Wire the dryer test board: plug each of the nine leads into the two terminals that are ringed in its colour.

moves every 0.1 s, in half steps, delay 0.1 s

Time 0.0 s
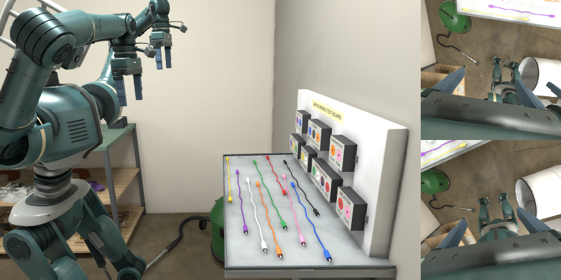C517 R439531458501600501486501401110e422489385 L454511526500600501486501401110e400482572

hold
R500494500 L500494500
R500480500e500482500 L500480500e500482500
R500464500e500464500 L500464500e500464500
R500454500e500454500 L500454500e500454500
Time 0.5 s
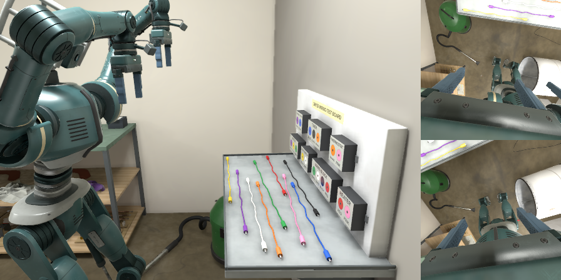C517 R439527458501600501486501401110e422485385 L454507526500600500485501401110e400478572

R500458500e500456500 L500458500e500456500
R500466500e502462499 L500466500e499462502
Re502478499
L500496500
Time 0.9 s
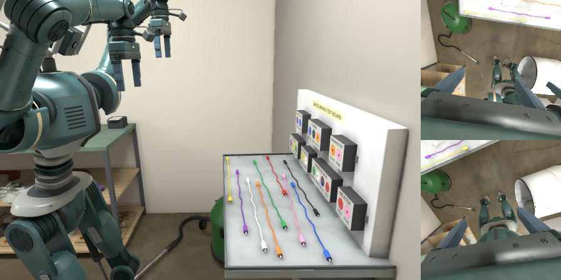C517 R439520458501600500486501401110e422479385 L454500526500600501486501401110e400471572

R500500500 L500500500
hold
hold
hold
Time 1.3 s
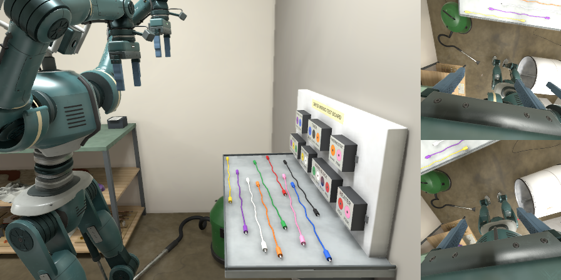C517 R439520458501600501486501401110e422478385 L454500526500600501486501401110e400471572

L501500502
L500500508499496498500
L501502516498492499500
L501504525497488497500
L504506534497484497500e482512516
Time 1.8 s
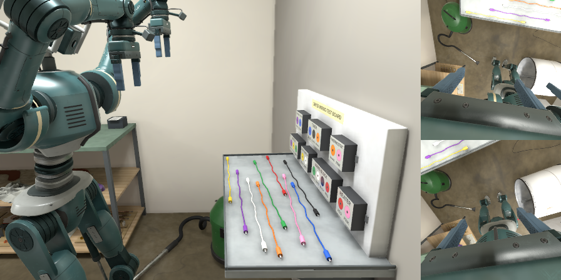C517 R439520458501600501486501401110e422478385 L454500528501600500488500401110e399472574

L502506543494480495500e475514520
L502510549493478496500e472520527
L502514556493474496500e472526531
L502522562491472496500e470532534
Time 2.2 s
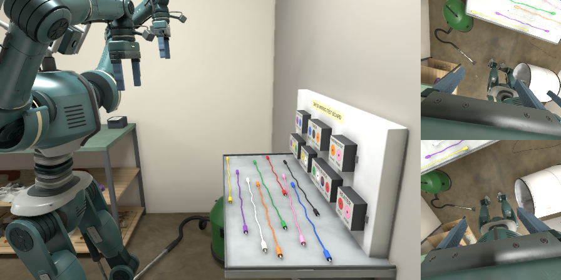C517 R439520458501600501486501401110e422478385 L455501536504600496502496400110e395475578

L500528565489470497500e469540538
L498534565487470498500e470546540
L498540565487468498500e472550539
L501550560485468500500e474556539
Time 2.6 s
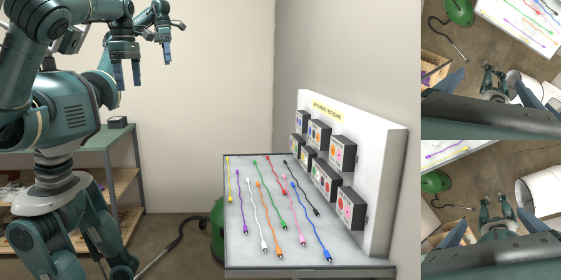C517 R439520458501600501486501401110e422478385 L455508551509599488525486404110e387486588

L504558555484470503500e480562539
L505566546482472503500e488568537
L508572535483474505500e494572535
L511580522483476507500e503574530
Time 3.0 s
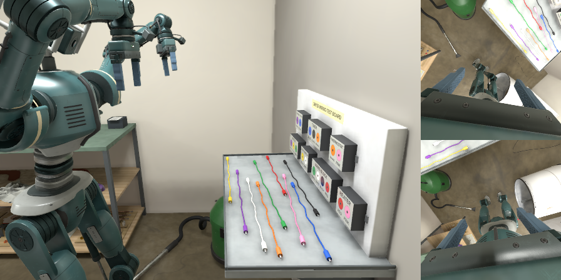C517 R439520458501600501486501401110e422478385 L455518561511597479543476413110e384496594

L517582508483480507500e512578528
L521584494484484509500e521576523
L525582478486490510500e532572518
L527580463488494510500e541570513
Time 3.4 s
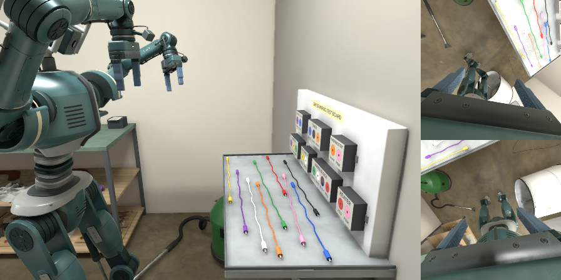C517 R439520458501600501486501401110e422478385 L459535564510594468557468424110e387512600

L528574448492496509500e550566508
L530568437496500507500e559554502
L529562429498502509500
L527554423502506506500
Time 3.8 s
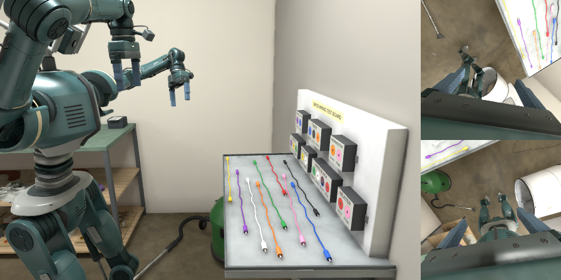C517 R439520458501600501486501401110e422478385 L464551554505592462561467428110e397526602

Re499500498 L523546420506508505500e569524486
L518538420509508502500e570512482
Re499500498 L517534416513510500500e574498476
Re499500498 L514532419515510500500e571490473
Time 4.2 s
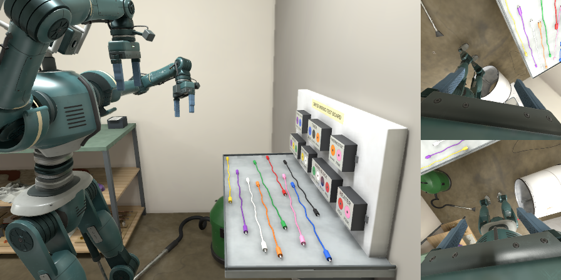C517 R439520458501600501486501401110e422478385 L469561538500593464559471425110e411532599

L509524433516510497500e561484472
Re500496500 L506520442519510494500e556476471
L504518451521508492500e550468471
L504514457520506490500e542466473
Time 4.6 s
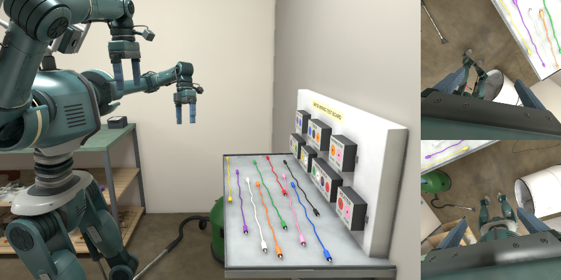C517 R439520458501600500486501401110e422478385 L471567522500597478552481417110e428526591

L503512466518506491500e536464473
L503510474518506491500e533464471
L503508482518504491500e528464473
L503506489518502491500e522462475
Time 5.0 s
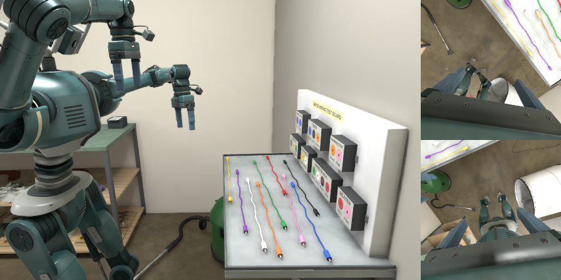C517 R439520458501600500486501401110e422478385 L472569515506599491547489413110e435519585

L504506493516502491500e517466478
L505504496514502492500e514466477
L504502499512502492500
L502500501510500493500e506476486
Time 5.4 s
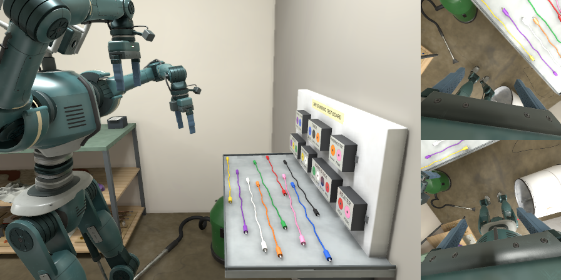C517 R439520458501600500486501401110e422478385 L472571514511599501546496411110e437513582

L502502501509500495500
L502500501505500496500
Le499488496
hold
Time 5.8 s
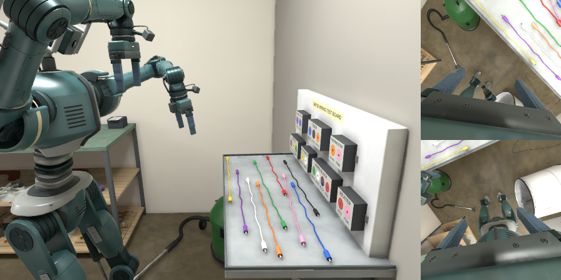C517 R439520458501600501486501401110e422478385 L473571514515599507545500411110e439510580

hold
L500500500500500500500
hold
L500500500 B501500500
B506502501
B516506504
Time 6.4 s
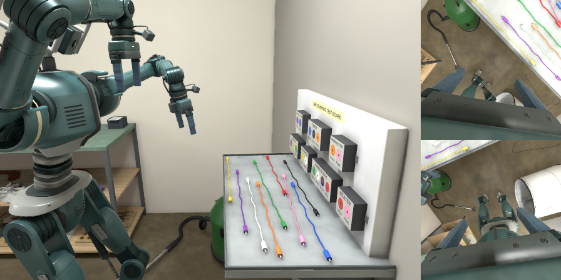C517 R439520458501600501486501401110e423478385 L473571514516598508546500411110e439509579

B529511507
B540515509
B548517510
B555520512
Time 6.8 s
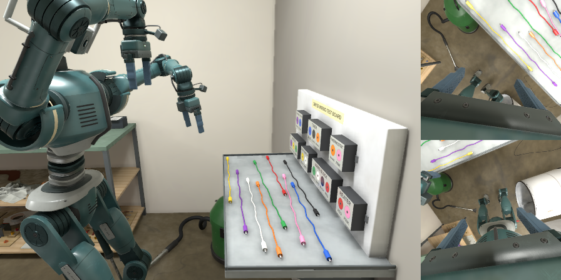C517 R449520462501600501488501401110e434478389 L483571518516598508547500412110e447509583

B560522514
B563523514
B564523514
B563523514
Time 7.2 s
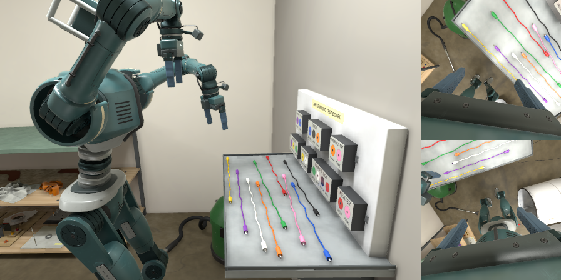C517 R475520470501600501492501400110e462478397 L506571528515599508550500414110e468509591

B558522514
B552520512
B546517510
B537513508
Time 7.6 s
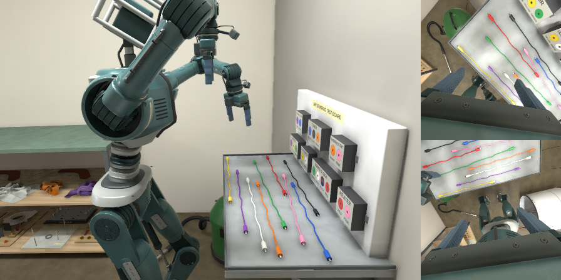C517 R501520481501600501495501400110e491478406 L530571539514599509554500416110e489509601

B526509506
B514505503
hold
hold
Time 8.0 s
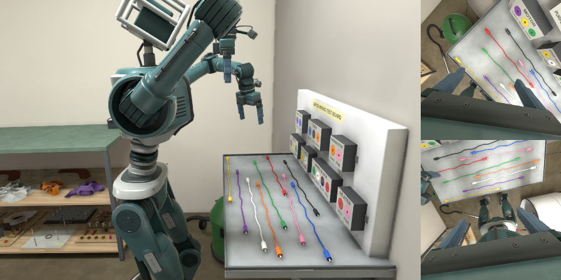C517 R514520486501600501497501400110e505478411 L542571545514599509555500417110e499509606

hold
hold
hold
hold
